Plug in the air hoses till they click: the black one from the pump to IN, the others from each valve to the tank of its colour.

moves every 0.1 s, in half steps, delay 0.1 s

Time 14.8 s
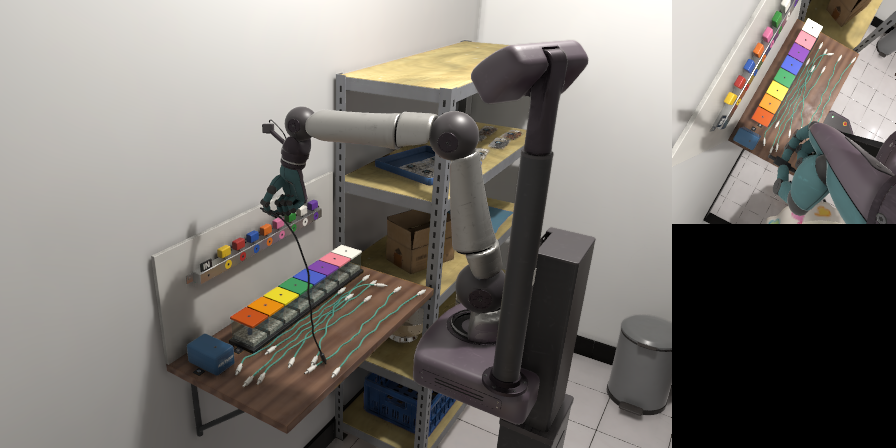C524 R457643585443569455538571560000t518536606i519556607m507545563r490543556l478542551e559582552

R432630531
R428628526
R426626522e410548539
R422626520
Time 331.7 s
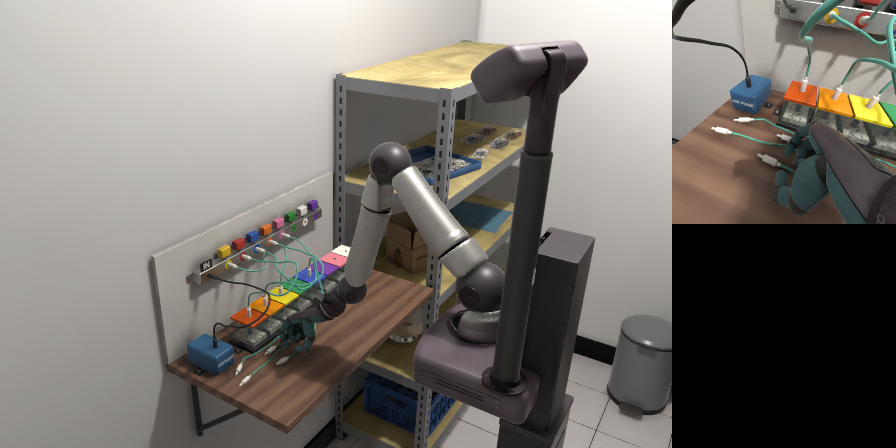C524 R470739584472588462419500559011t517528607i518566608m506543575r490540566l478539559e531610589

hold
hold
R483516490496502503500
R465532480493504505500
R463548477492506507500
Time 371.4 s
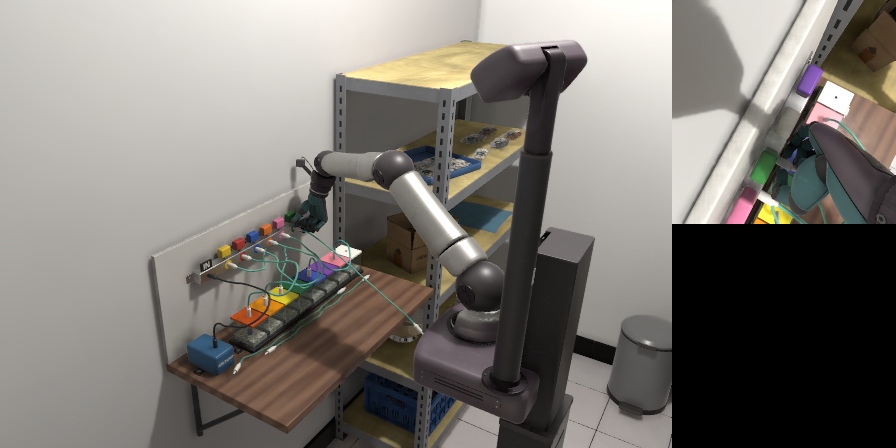C524 R468693675438567458536571561008t517530607i518564608m506544573r490541565l478540558e535618602

R524502481l501500501
R516502488
Rl501499501
hold
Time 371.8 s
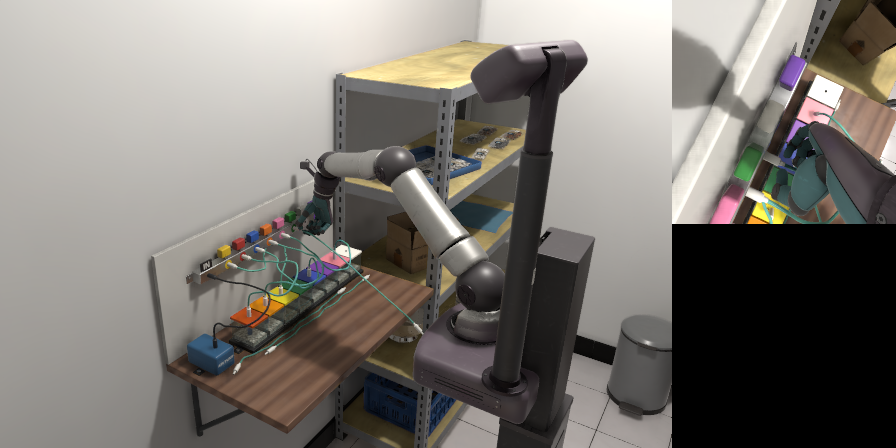C524 R472694672439568460540571558008t517531606i518564608m506544574r490540566l479540559e535615599

hold
R510488503t500498500i500502500
R518476508501500498500
R531464510509494496500
R540460506519488490500
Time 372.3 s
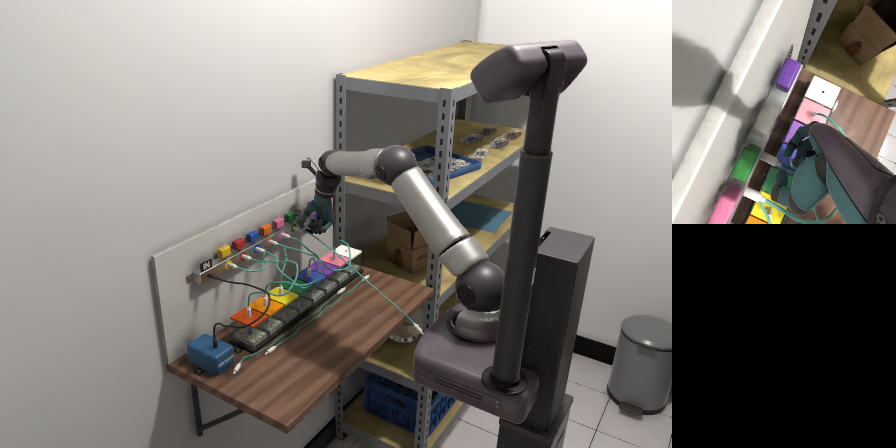C524 R473692673439568460541571558011t517529606i518565608m506544574r490540566l479539560e536615599

R540464497536478486500
R538470489547470481500
R541478480554464477500
R548482472553458475500
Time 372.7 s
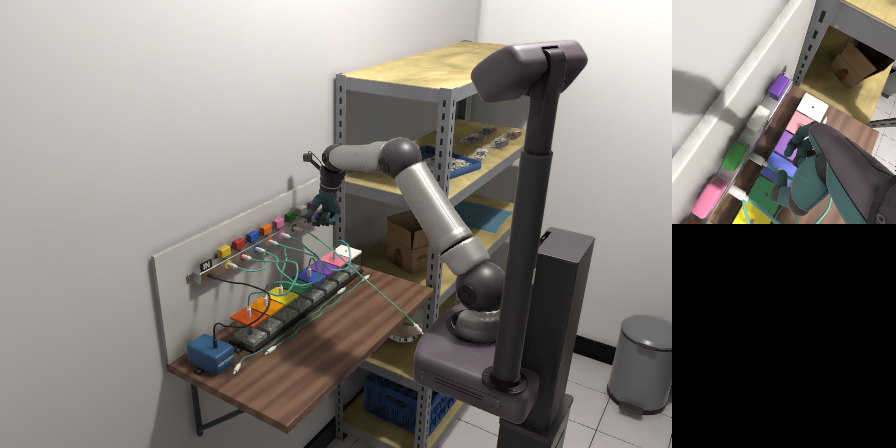C524 R479687673448579466538556573011t517529606i518565608m506544574r490540566l479539560e537608594

R555486464551454474500
R559490460548448472500
R561494456543446472500
R561498456542442471500
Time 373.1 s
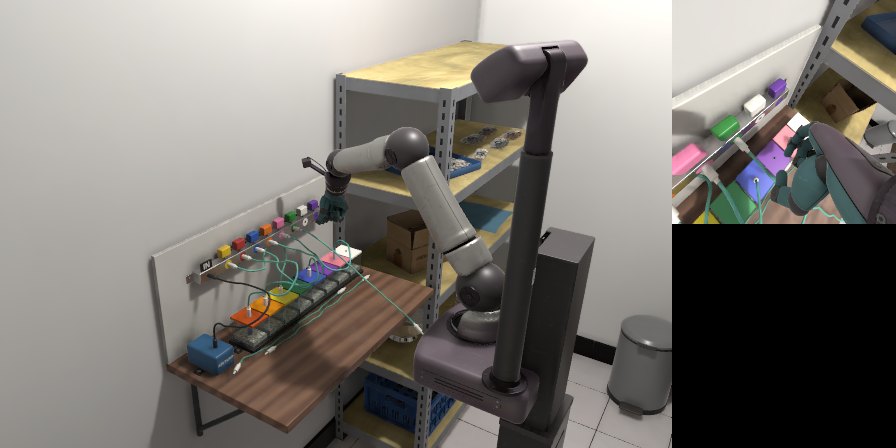C524 R488686669467592479524529593011t517529606i518565608m506544574r490540566l479539560e539599581

R563504457537442470500
R565508458534440471500
R565514458531438469500
R566520459529438468500
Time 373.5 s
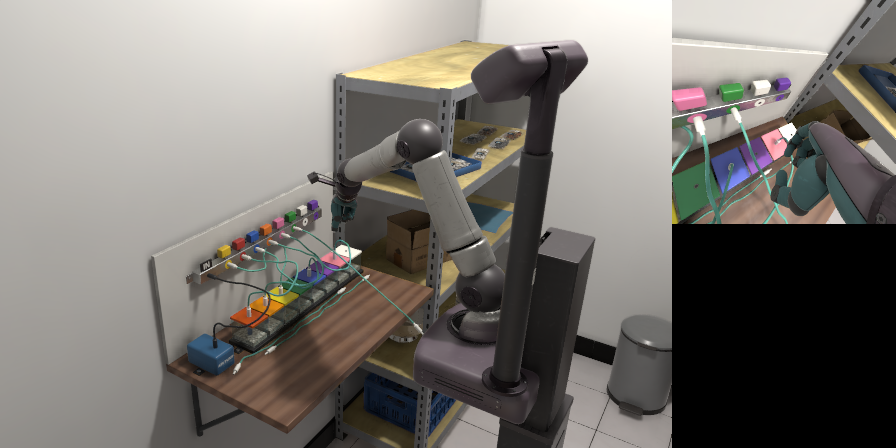C524 R498687663486599491497508600011t517529606i518565608m506544574r490540566l479539560e545592572

R566526459529438468500
R568530460529438468500
R568534460528438467500
R569538463527438465500
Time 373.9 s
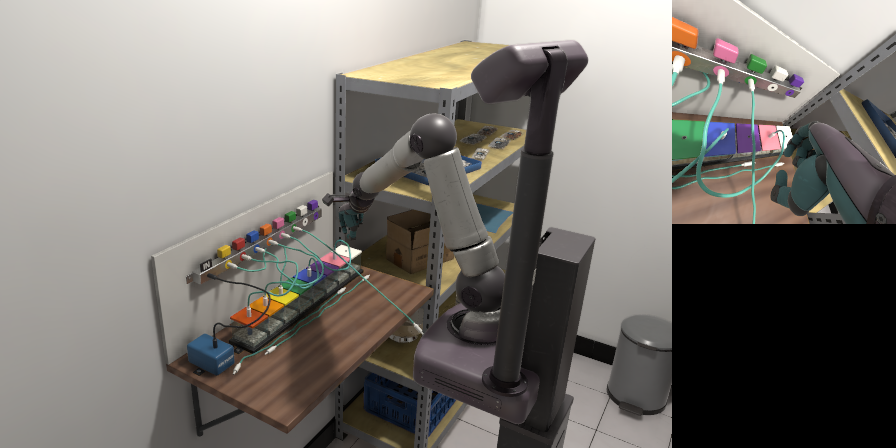C524 R509691658503600505465496594011t517529606i518565608m506544574r490540566l479539560e551588568

R568542465525438464500
R568546465525438464500
R568548465526440462500
R568550465526440462500
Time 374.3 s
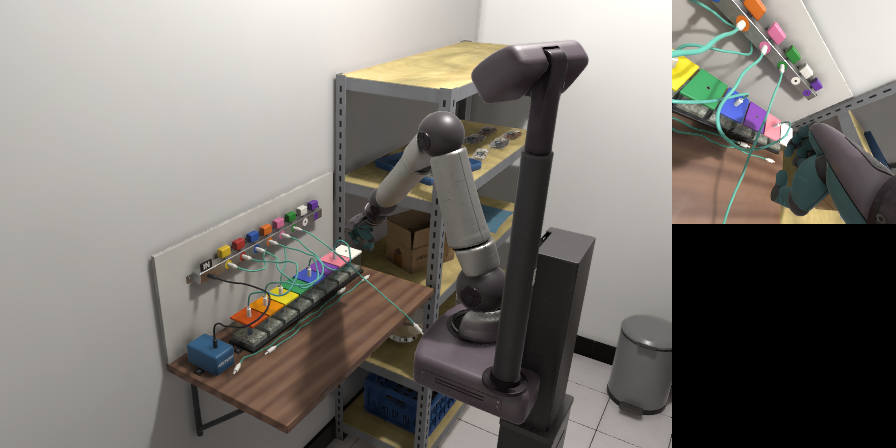C524 R519697653518596522436494577011t517529606i518565608m506544574r490540566l479539560e555586566

R568552465526440462500
R570554466524440461500
R571554467524442461500
R571554467522442460500
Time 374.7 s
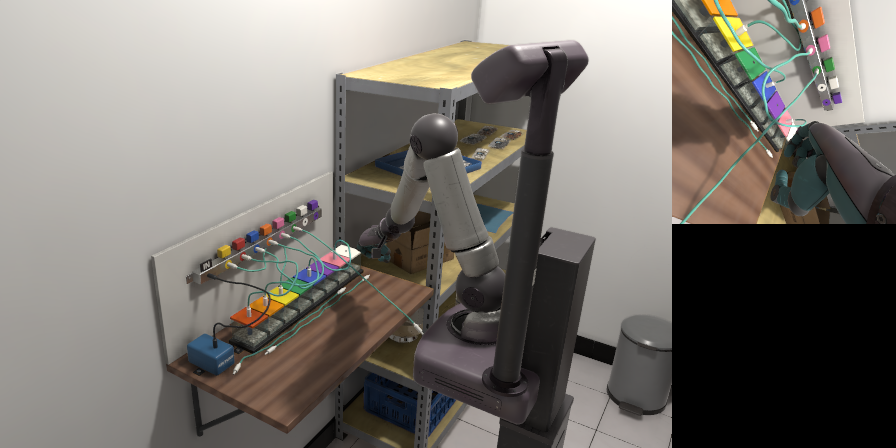C524 R530705649526587542415500552011t517529606i518565608m506544574r490540566l479539560e551587564

R573554468521440459500
R576556467518438460500
R578558468514436462500
R579560469511434465500
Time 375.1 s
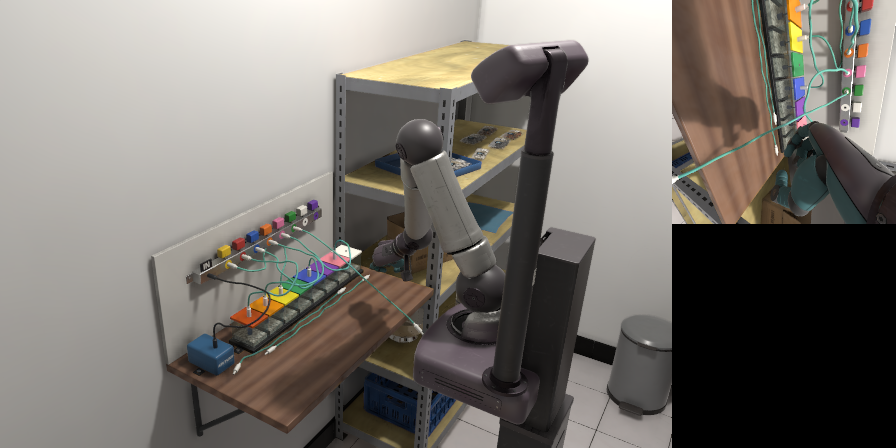C524 R541713645527575560404516524011t517529606i518565608m506544574r490540566l479539560e544591567

R577562470504434468500
R573564472500432472500e476554592
R565562474492430477500e487556596
R556558481487428481500
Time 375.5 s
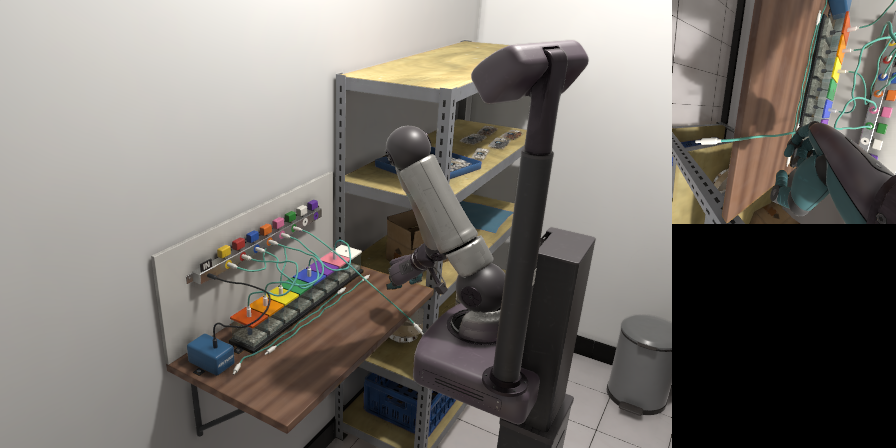C524 R551722642517569570406532491011t517529606i518565608m506544574r490540566l479539560e539597578

R545552486481428489500
R537548491476430493500
R529546493471430498500
R523544497469430501500
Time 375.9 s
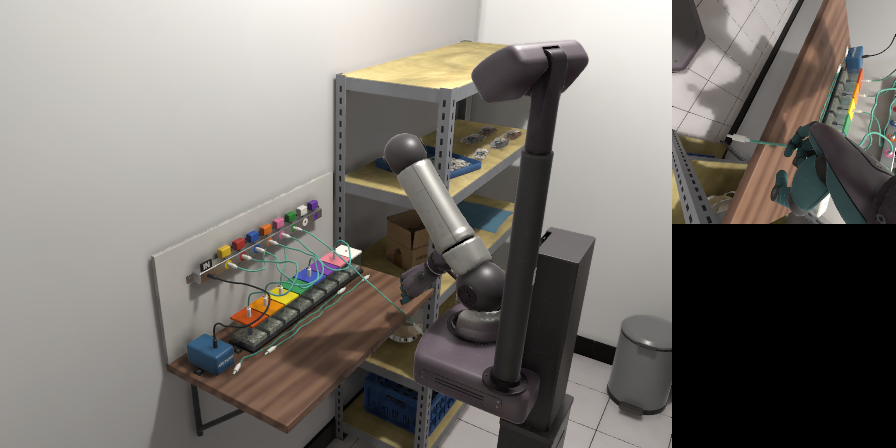C524 R557730640496575566418535455011t517529606i518565608m506544574r490540566l479539560e539606592

R516542500465432505500
R512540502463434509500
R511536504460436510500
R510534506460438510500
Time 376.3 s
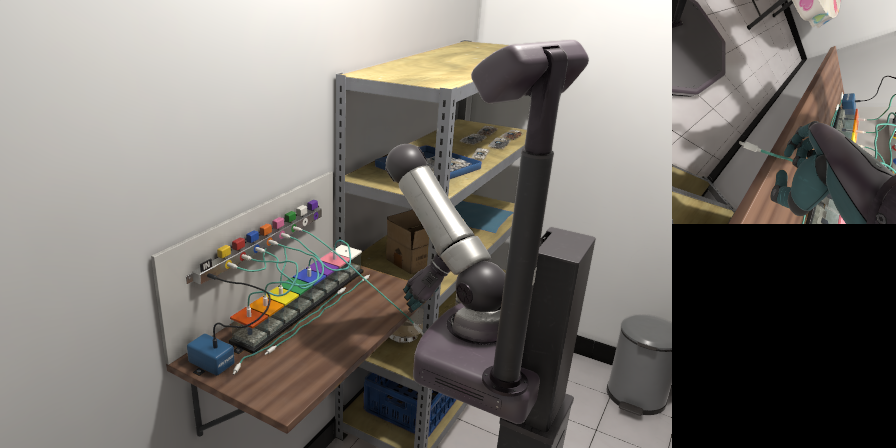C524 R558737639473584546440523424011t517529606i518566608m506544574r490540566l479539560e542615605

R509530505463444509500
R507526504466452508500
R505518503475468507500
hold
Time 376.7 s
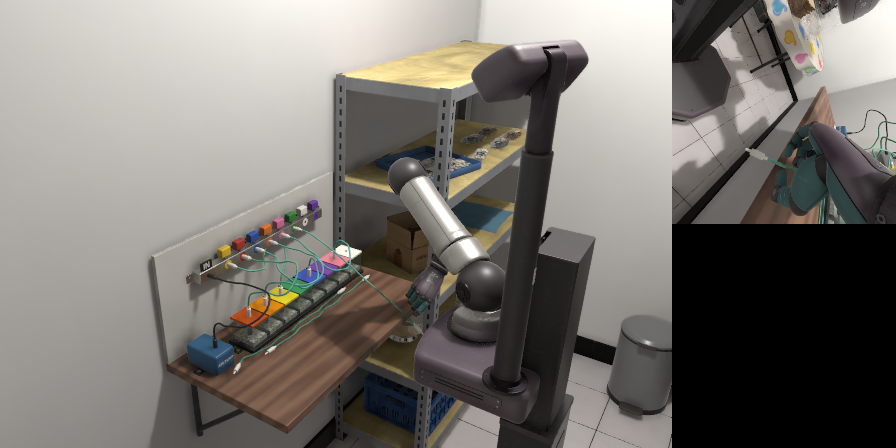C524 R559742639459589519464504407011t517529606i518566608m506544574r490540566l479539560e544627615

hold
hold
hold
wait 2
R503522490
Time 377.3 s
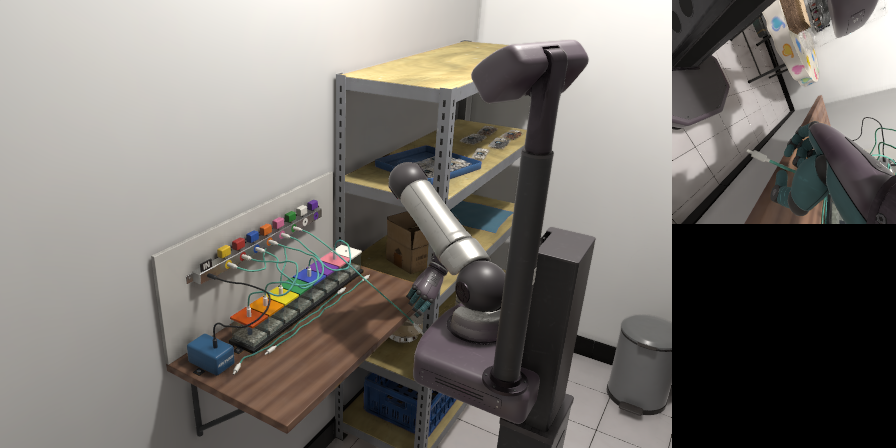C524 R559743639457589513469499405011t517529606i518566608m506544574r490540566l479539560e545631617

R507544483501502498500
R508562477
R506566478
R497560485
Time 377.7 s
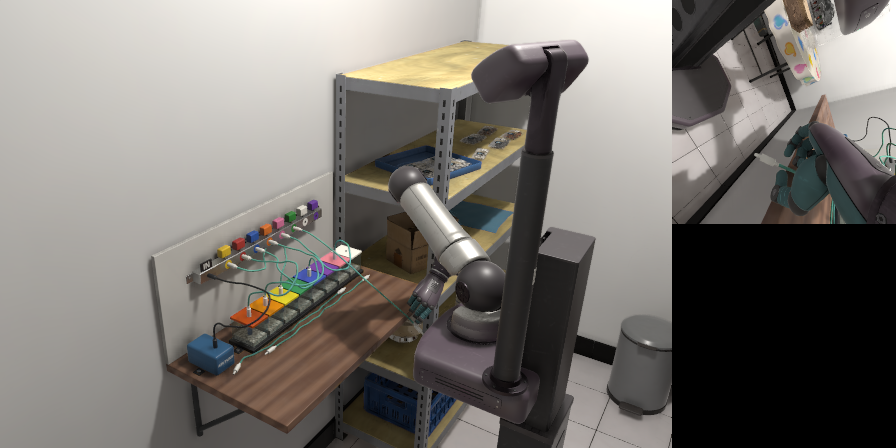C524 R560749637458590514468500405011t517529606i518566608m506544574r490540566l479539560e545634619

R488548493503500499500
R488530498
hold
hold
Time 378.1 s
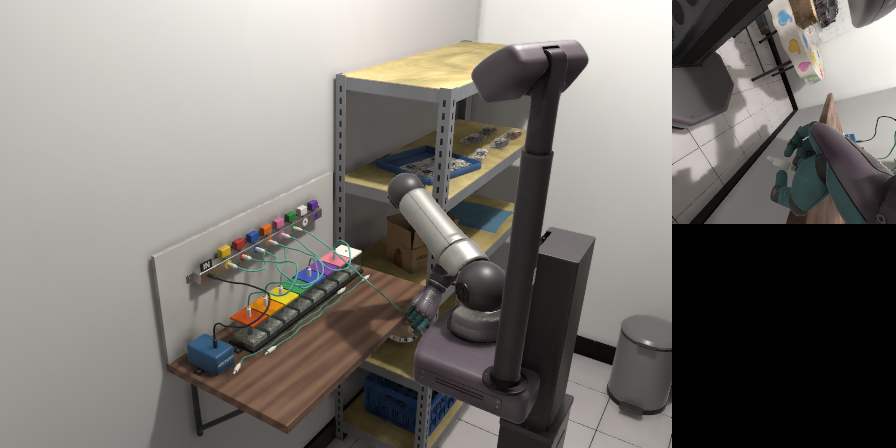C524 R558756636458590514468500405011t517529606i518566608m506544574r490540566l479539560e545640621

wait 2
Rt500505500i500495500
hold
Ri500495500
Ri501495500
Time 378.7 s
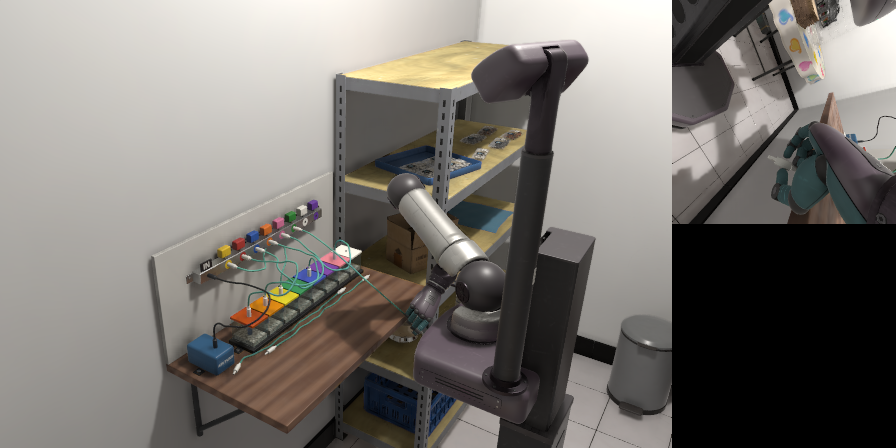C524 R558757636458590515468501405006t517532607i518562608m506544574r490540566l479539560e544640621

Ri501495500
Rt501501500i501494500
Rt501501498i500497498
Rt501508495i501492494m500500498r500500498l500500498
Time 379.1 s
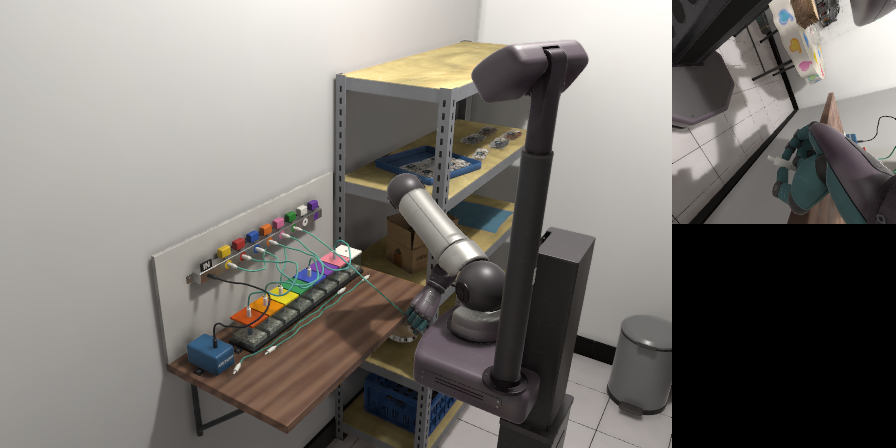C524 R558757636458590515468501405003t517533607i519557609m506544574r490540566l479539560e544640621

Rt502514492i503488491m500500497r500500497
Rt502515492i503487492m500500497r500500497l501500497
Rt502516492i503486492m500500497r500500497
Rm500500497r500500497l501501497
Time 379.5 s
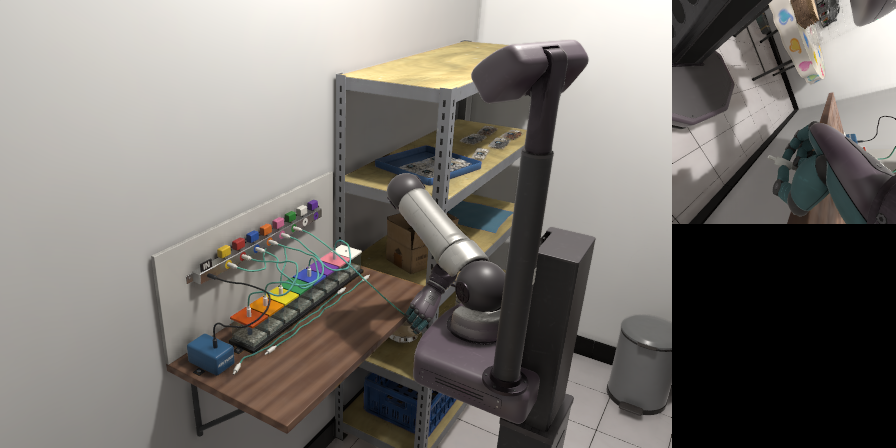C524 R558757636458590515468501405000t518535605i519556607m506544571r490540563l479539557e544640621

Rm500500497r500500497
Ri503485491m500500497r500500497l500500498
Rm500500497r500501497l500500498
hold
